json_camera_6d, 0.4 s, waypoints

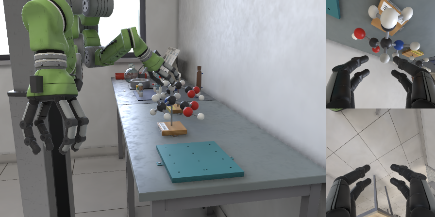R -211 73 626, 6 100 1, 94 -5 -35, 46, tips 18 -31 146, 18 31 147, -18 31 147, -18 -31 147. L 24 -119 1347, 59 59 55, -63 -9 77, 55, tips 19 35 146, 18 -35 146, -18 -35 147, -18 35 146. Base. Camera 444, 0 -97 -26
{"right": {"position": [-0.211, 0.073, 0.626], "rotation": [0.345, -0.028, 0.938, 0.937, -0.048, -0.346], "gripper": 0.046, "thumb": [0.018, -0.031, 0.146], "index": [0.018, 0.031, 0.147], "middle": [-0.018, 0.031, 0.147], "ring": [-0.018, -0.031, 0.147]}, "left": {"position": [0.024, -0.119, 1.347], "rotation": [-0.502, 0.804, -0.319, -0.630, -0.088, 0.771], "gripper": 0.055, "thumb": [0.019, 0.035, 0.146], "index": [0.018, -0.035, 0.146], "middle": [-0.018, -0.035, 0.147], "ring": [-0.018, 0.035, 0.146]}, "base": [0.000, 0.000, 0.000]}

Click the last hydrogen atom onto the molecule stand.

{"right": {"position": [-0.211, 0.073, 0.626], "rotation": [0.345, -0.027, 0.938, 0.937, -0.048, -0.346], "gripper": 0.046, "thumb": [0.018, -0.031, 0.146], "index": [0.018, 0.031, 0.147], "middle": [-0.018, 0.031, 0.147], "ring": [-0.018, -0.031, 0.146]}, "left": {"position": [0.065, -0.133, 1.311], "rotation": [-0.462, 0.808, -0.367, -0.627, -0.005, 0.779], "gripper": 0.054, "thumb": [0.019, 0.035, 0.146], "index": [0.018, -0.035, 0.146], "middle": [-0.018, -0.035, 0.147], "ring": [-0.018, 0.034, 0.147]}, "base": [0.000, 0.000, 0.000]}
